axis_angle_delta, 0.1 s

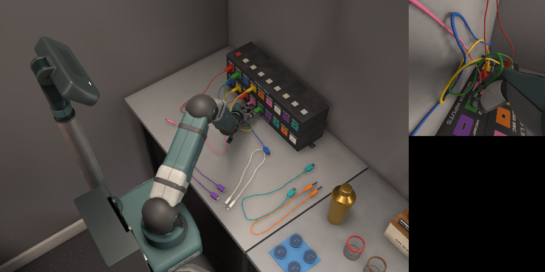R 664 358 52, 84 -13 -53, 16 99 0, 0, tips 17 37 123, 17 53 124, 7 44 63. Base. Camera -116 -640 1497, 29 55 -78, 84 -54 -6

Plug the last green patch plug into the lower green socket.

position: 0.1 0.0 -0.1; rotation: 0.34 -0.65 -0.68 0.2; thumb: 0.0 1.4 -0.5; index: 0.1 -1.1 -0.4; middle: 0.0 0.0 0.0
base: 0.0 0.0 -0.1
